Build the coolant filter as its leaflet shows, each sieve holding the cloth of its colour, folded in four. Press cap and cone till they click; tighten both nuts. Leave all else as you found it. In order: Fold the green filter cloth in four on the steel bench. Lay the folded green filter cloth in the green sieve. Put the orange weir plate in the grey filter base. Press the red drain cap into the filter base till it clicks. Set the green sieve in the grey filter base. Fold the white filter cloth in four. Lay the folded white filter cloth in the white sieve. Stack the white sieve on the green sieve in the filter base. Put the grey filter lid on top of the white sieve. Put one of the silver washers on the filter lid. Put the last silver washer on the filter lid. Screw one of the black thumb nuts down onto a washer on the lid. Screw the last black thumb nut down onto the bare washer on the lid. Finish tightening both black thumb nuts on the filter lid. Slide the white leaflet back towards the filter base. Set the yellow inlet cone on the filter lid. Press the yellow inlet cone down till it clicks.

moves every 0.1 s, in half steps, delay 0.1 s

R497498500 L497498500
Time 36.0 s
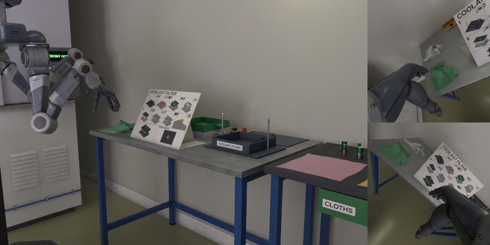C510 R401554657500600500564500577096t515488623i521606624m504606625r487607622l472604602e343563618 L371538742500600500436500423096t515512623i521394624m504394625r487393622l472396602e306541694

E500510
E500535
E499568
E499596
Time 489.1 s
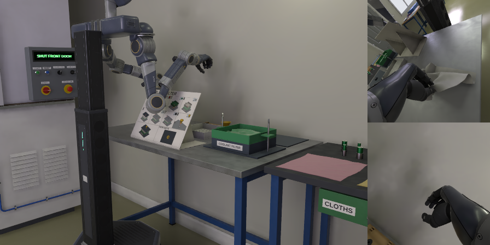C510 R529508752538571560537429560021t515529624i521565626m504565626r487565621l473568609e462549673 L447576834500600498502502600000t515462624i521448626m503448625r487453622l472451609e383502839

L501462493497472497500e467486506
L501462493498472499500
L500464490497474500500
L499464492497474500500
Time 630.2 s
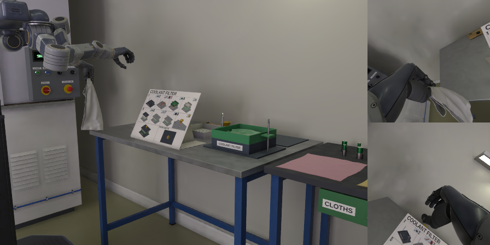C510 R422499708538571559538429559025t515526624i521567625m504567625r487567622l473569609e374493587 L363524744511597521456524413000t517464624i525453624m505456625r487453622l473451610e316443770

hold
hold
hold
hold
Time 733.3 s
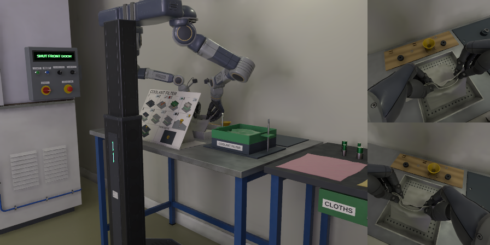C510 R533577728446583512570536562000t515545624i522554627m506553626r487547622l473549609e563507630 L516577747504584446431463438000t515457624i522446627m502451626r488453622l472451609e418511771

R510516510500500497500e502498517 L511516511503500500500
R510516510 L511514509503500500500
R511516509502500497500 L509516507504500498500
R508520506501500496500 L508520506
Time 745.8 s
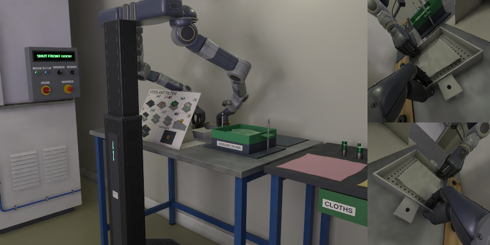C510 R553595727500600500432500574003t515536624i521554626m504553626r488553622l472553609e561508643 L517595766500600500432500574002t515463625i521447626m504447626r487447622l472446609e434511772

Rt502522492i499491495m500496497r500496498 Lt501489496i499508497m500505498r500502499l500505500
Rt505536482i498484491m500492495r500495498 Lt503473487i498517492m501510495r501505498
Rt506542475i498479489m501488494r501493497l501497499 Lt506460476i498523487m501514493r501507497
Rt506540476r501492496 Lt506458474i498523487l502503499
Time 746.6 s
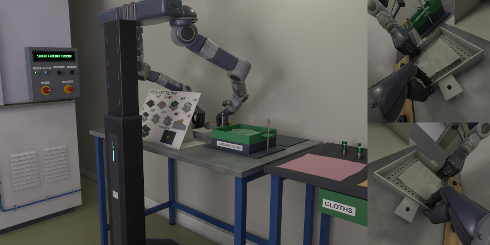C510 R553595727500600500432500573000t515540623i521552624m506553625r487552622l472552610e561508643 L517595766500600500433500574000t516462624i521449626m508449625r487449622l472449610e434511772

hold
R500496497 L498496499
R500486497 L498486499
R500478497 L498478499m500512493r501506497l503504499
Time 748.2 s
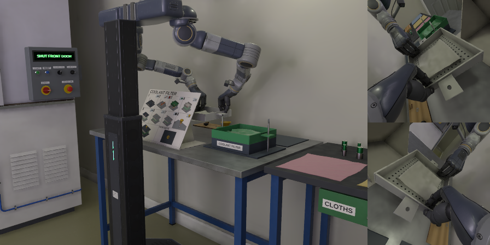C510 R555566720500600500432500573000t516540623i521552624m506553625r487552622l473552610e570492631 L519566759500600500433500574000t515462624i521449626m505449625r487449621l473450610e429497780

R506438476e508466476 L504438478i497523487m500511494l502504498e503468510
R506438476e506466476 L504438478e504468511
R506438479e506466476 L503436480
R505444481 L502444481i497523488m497513493l501504498
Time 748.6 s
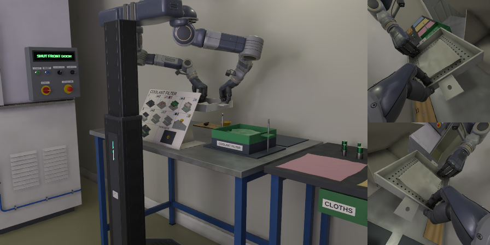C510 R556553715500600500432500573000t515540623i520552625m506553625r487552622l472552609e572484625 L520553754500600500433500574000t516462624i522450625m508449625r487449621l473450610e429489782

R503468487 L500468487
L498490496
hold
hold
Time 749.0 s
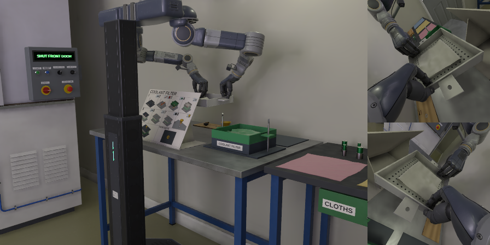C510 R557547713500600500431500573000t515540623i520552625m506553625r487552621l472552609e572480621 L521548752500600500433500574000t516462624i521449626m507449625r487449621l473450609e429486784

hold
B500499500
B500498500
B501496500
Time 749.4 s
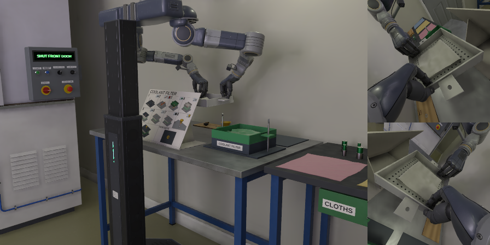C510 R557547713500600500431500573000t515540623i520552625m506553625r487552621l472552609e572480621 L521548752500600500433500574000t516462624i521449626m507449625r487449621l473450609e430486783

B501495500
Ll503504498 B501494500
B501494500
B501493500
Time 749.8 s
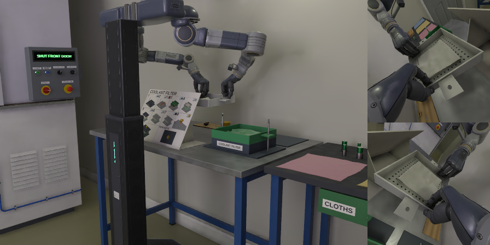C510 R559548712500600500431500573000t515540623i520552625m506553625r487552621l472552609e574480620 L523548751500600500433500574000t516462624i521449626m507449625r487449621l473450609e432486782

B501491500
B501490500
B501490500
B501490500
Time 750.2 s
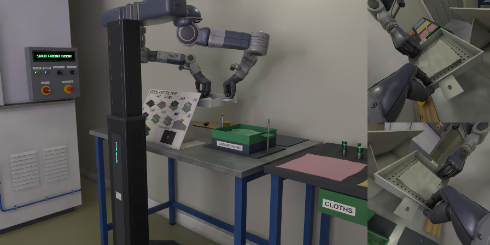C510 R561547709500600500431500573000t515540623i520552625m506553625r487552621l472552609e576480618 L525548748500600500433500574000t516462624i521449626m507449625r487449621l473450609e434486780

R501498498 B501490500
B501490500
B501490501
B501490501
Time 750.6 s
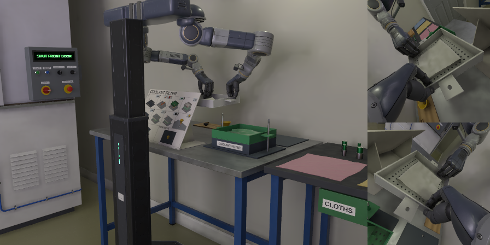C510 R565547706500600500431500573000t515540623i520552625m506553625r487552621l472552609e580480615 L529548745500600500433500574000t516462624i521449626m507449625r487449621l473450609e437486777

B501491500
B501491500
B501492500
Lt507458474m498514493l501503498 B501493500
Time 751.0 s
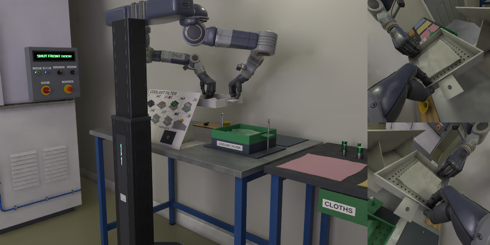C510 R568547704500600500431500573000t515540623i520552625m506553625r487552621l472552609e583480612 L532548743500600500433500574000t516462624i521449626m507449625r487449621l473450609e440486774

B501494500
Lm499512494 B501495500
Lm501507497l502503499 B501496500
Lm501508496
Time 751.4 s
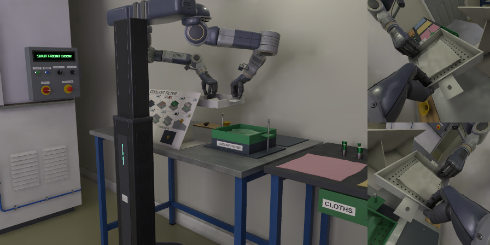C510 R570547702500600500431500573000t515540624i520552625m506553625r487552621l473551609e585480610 L534548741500600500433500574000t516462624i521449626m506449626r487449621l473450609e442486772

Lm498513493
Ri499481491 Lm500511494 B500499500
hold
Lm498514492
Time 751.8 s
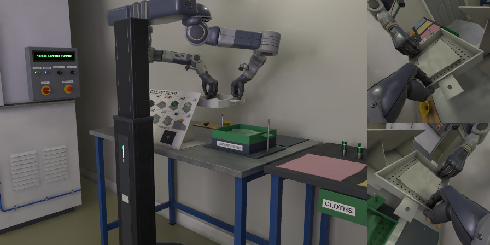C510 R570547702500600500431500573000t515540624i521552625m506552625r487552621l473551609e586480610 L534548741500600500433500574000t516461624i521449626m506449626r487449621l473449609e443486772

Lm500511494 B500499500
hold
B500498500
Lm500510495l501503499 B500498500
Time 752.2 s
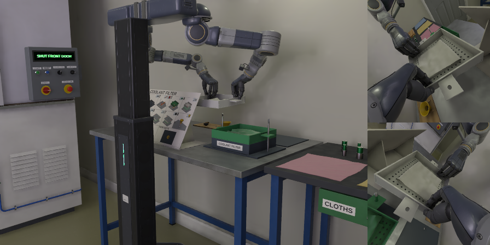C510 R571547701500600500431500573000t515540624i521552625m506552625r487552621l473551609e586480610 L534548740500600500433500574000t516461624i521449626m504449626r487449621l473449609e443486771

B500497500
B501497500
Lm501508496 B501497500
B500497500
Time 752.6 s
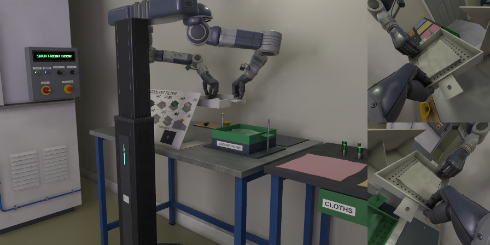C510 R572547701500600500431500573000t515540624i521552625m506552625r487552621l473551609e587480609 L535548740500600500433500574000t516461624i521449626m503449626r487449621l473449609e444486771

B500496500
B501496500
B501496500
B500496500
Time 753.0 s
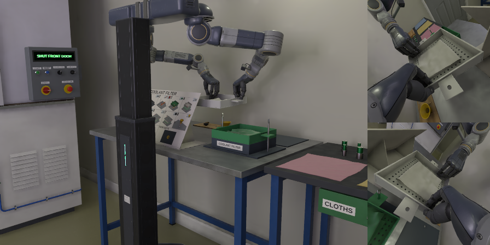C510 R573547700500600500431500573000t515540624i521552625m506552625r487552621l473551609e588480608 L537548739500600500433500574000t516461624i521449626m502449626r487449621l473449609e445486770

Ll500504499 B500495500
B501495500
B501495500
B501495500
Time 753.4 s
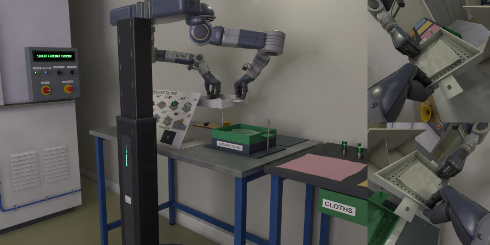C510 R574547698500600500431500573000t515540624i521552625m506552625r487552621l473551609e590480606 L538548737500600500433500574000t516461624i521449626m502449626r487449621l472449609e447486768

B500495500
B500495500
B501495500
B501495500
